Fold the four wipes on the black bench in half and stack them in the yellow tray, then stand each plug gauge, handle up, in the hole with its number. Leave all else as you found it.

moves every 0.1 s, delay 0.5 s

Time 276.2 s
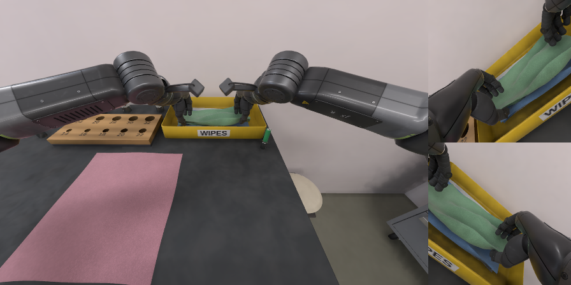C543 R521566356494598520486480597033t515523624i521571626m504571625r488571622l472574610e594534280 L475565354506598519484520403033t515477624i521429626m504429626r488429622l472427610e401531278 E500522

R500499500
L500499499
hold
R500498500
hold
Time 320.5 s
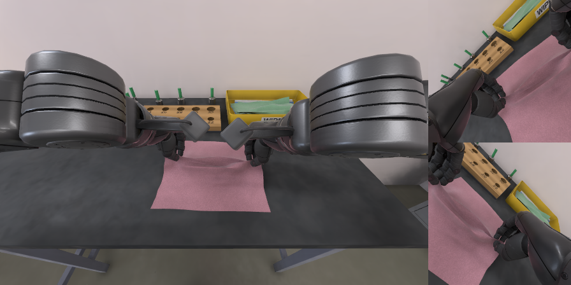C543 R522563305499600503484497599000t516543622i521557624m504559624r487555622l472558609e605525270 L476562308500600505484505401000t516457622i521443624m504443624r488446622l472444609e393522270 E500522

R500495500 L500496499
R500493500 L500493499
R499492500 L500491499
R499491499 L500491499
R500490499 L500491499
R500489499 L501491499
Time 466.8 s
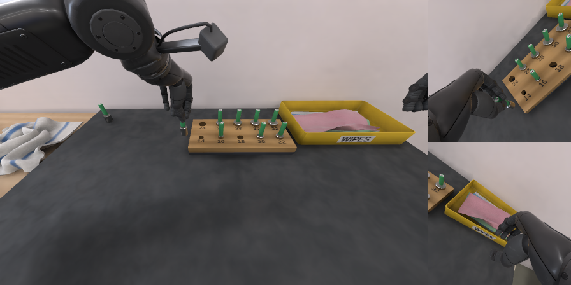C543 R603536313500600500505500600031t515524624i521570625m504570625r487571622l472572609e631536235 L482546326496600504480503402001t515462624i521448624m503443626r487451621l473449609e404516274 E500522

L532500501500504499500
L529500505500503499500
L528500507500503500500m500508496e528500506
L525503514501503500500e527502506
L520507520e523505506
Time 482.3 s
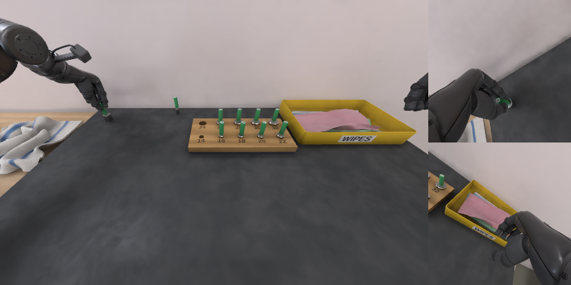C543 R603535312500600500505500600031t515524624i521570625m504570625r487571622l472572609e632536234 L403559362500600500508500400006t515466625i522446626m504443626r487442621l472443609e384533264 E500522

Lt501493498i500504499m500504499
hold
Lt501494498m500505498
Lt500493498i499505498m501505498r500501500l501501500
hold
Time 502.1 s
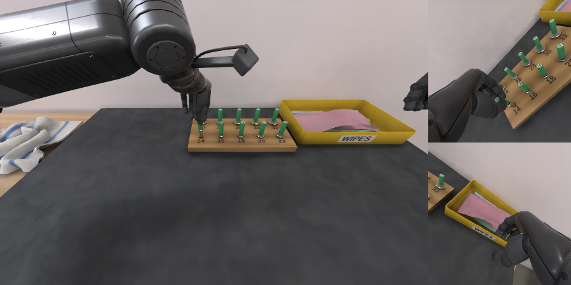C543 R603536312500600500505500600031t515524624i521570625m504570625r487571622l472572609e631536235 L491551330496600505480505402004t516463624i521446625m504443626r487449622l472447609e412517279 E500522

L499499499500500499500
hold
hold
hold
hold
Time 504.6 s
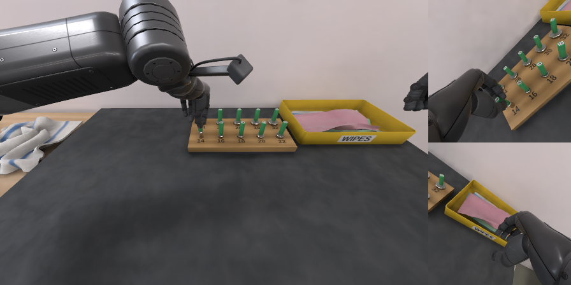C543 R603536312500600500505500600031t515524624i521570625m504570625r487571622l472572609e631536235 L490554330499600508480507402003t516463624i521446625m504443626r487450622l472447609e410519279 E500522

L499501499
L499501499
hold
hold
hold
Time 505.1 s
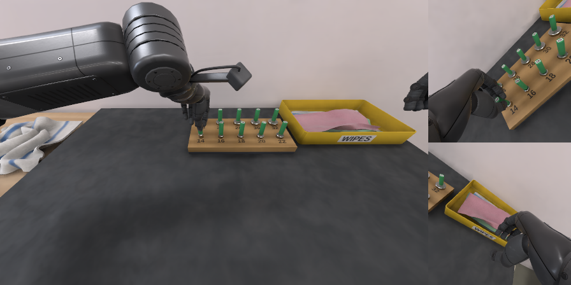C543 R603536312500600500505500600031t515524624i521570625m504570625r487571622l472572609e631536235 L490556330499600508480507402003t516463624i521446625m504443626r487450622l472447609e410520279 E500522

Lt499495499i500502500m500504498
Lt500498500i500501500m500501500
Lt500501500i500499500m500499500r500499500l500499500
Lt500501500i500498500m500499500r500498500l500498500
Lt500502500i500498500m500498500r500497500l500497500
Lt500502500i500497500m500498500r500497500l500497500
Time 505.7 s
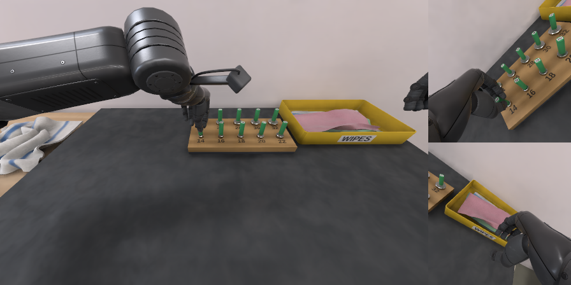C543 R603536312500600500505500600031t515524624i521570625m504570625r487571622l472572609e631536235 L490556330499600508480507402004t516463624i521446625m504443626r487450622l472447609e410520279 E500522

L499499499t500505500i500493500m500495500r500493500l500494500
Lt500507500i500491500m500493500r500486500l500490500
Lm500495499r500489500l500492500
Li500496500r500492500l500492500
hold
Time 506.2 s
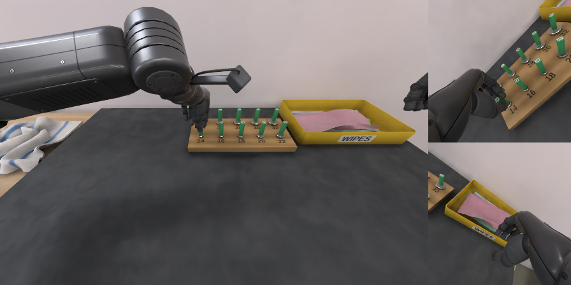C543 R603536312500600500505500600031t515524624i521570625m504570625r487571622l472572609e631536235 L490556330499600508480507402007t516465625i521444625m504441626r487448622l472445609e410520279 E500522

Lr500499500
hold
L499497499
L499494499
L499489499
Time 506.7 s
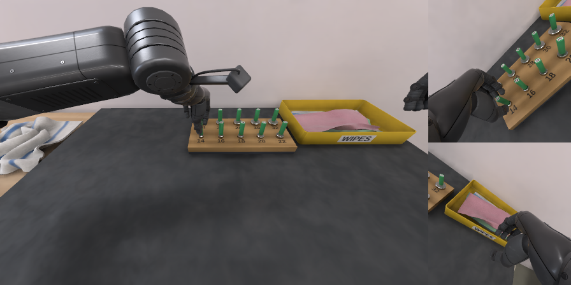C543 R603536312500600500505500600031t515524624i521570625m504570625r487571622l472572609e631536235 L490556330499600508480507402023t515472625i521435625m504434625r487434622l472434609e410520279 E500522

L499486499
L499484499
L499484499
L499486499
L499489499
hold
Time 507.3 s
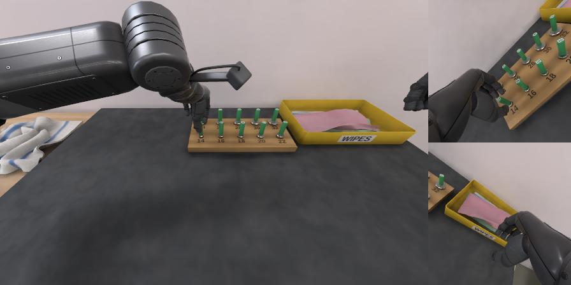C543 R603536312500600500505500600031t515524624i521570625m504570625r487571622l472572609e631536235 L490555330499600508480507402023t515473625i521434625m504434625r487433622l472432609e410519279 E500522

hold
L499499499
hold
hold
Rt500494500i500506500m500505500r500505500l500506500 L495492497500499499500t500505500i500495500m500495500r500495500l500495500e499495497
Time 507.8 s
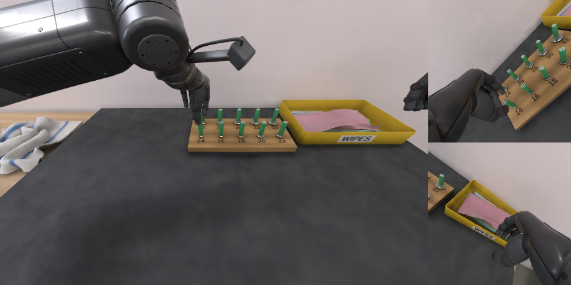C543 R603536312500600500505500600031t515524624i521570625m504570625r487571622l472572609e631536235 L490548330499600508480507402023t515473625i521434625m504434625r487433622l472432609e411517278 E500522

Rt500489500i500511500m500511500r500511500l501509500 L490485495499498499500t500510500i500489500m500490500r500490500l500489500
Rt500484500i500515500m500515500r500515500l500516500 L486479494498497498500t500511500i500489500m500490500r500490500l500489500
Rt500483500i500517500m500517500r500517500l500515499 L485480493497498498500t500500499i499500500m501500500r501500500l501500500
Rt500482500i500516500m500517500r501517499l500513497 L478484491497497499500t500502500i500499500m500499500r500499500l501499500
Rt501484500i500516500m500517500r501514499l501510496 L470487488498497500500t500507500i500494500m500493500r500493500l500494500
Rt500486499m500514500r500511500l501508496 L465490485498497500500t500514500i500486500m500486500r500486500l500486499
Ri500507499l500508496 L464490485499497500500t500517500i500483500m500483500r500484500l500487498e475500483
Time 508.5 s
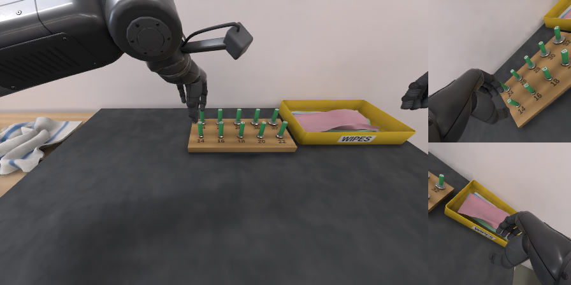C543 R603536313500600500505500600052t515513624i521581625m504581625r487581622l472583610e631536235 L487544329500600506482506402041t515481625i521425625m504425625r487424622l472422609e409515276 E500522

Rt500496499i500504499r500506500l499507496 L464491485498497500500t500517500i500483500m500483500r500485500l500488497e476500482
L464491486499497500500t500517499i500486500m500483500r500484500l500489495
L464492486498497500500t500513498i500491499m500487500r500486500l500489495
L465491486499496501500i500493498
L468493487499497501500
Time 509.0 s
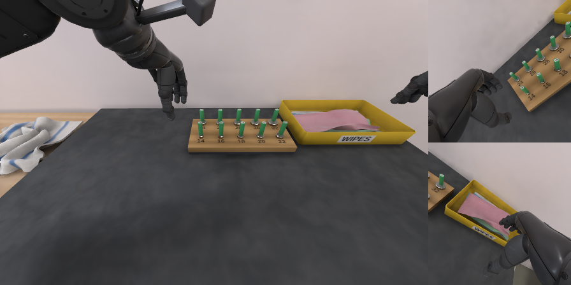C543 R603536313500600500505500600096t515490624i521603625m504604625r488602622l473598606e631536235 L476538324501600503487503401060t515491625i521415626m504415625r487415622l472412609e402514272 E500522

L472496489499498500500
L474498490499498500500i500496499
L473498490500498500500
L473498489500498500500e484505483
L473498489500498500500
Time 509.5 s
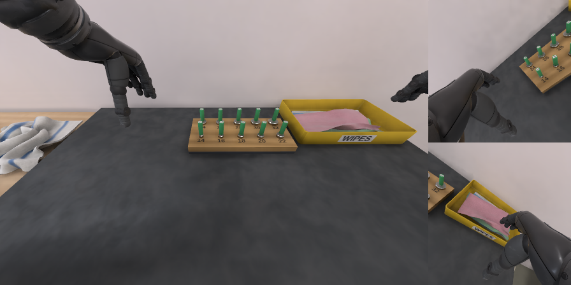C543 R603535312500600500505500600096t515488623i521606624m504606625r488607622l473602604e631536235 L459534317500600501492501400096t515512623i521399626m504394626r487393622l472396602e390515263 E500522

L474498489500497500500
L473498490
L474498490500498500500
L474498490500498500500
L479498491
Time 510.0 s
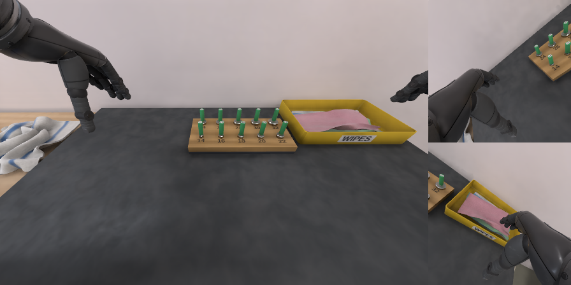C543 R603536313500600500505500600096t515488623i521606624m504606625r488607622l473602604e631536235 L446534313500600501495501400096t515512623i521394624m504394626r487393622l472396602e382519256 E500522

L484498493500498500500
L491498496
hold
hold
hold
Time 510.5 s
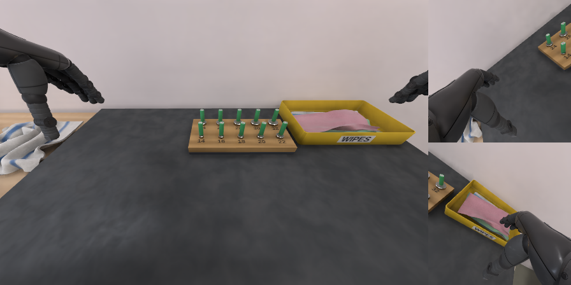C543 R603536313500600500505500600096t515488623i521606624m504606625r488607622l473602604e632536235 L434534309500600501499501400096t515512623i521394624m504394626r487393622l472396602e375523248 E500522

hold
hold
hold
hold
hold
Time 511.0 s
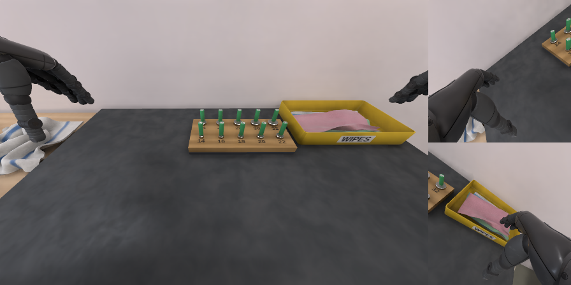C543 R603536313500600500505500600096t515488623i521606624m504606625r488607622l473602604e632536235 L431533308500600501501501400096t515512623i521394624m504394626r487393622l472396602e373525245 E500522

hold
hold
hold
hold
hold
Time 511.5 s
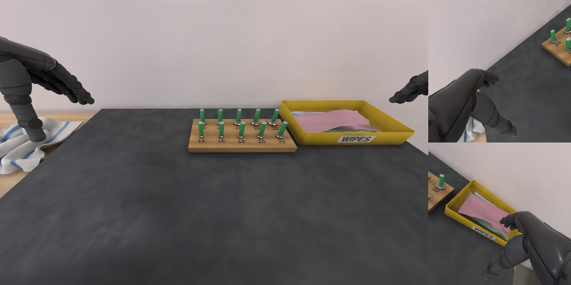C543 R603536313500600500505500600096t515488623i521606624m504606625r488607622l473602604e632536235 L431533308500600501501501400096t515512623i521394624m504394626r487393622l472396602e373525245 E500522

done
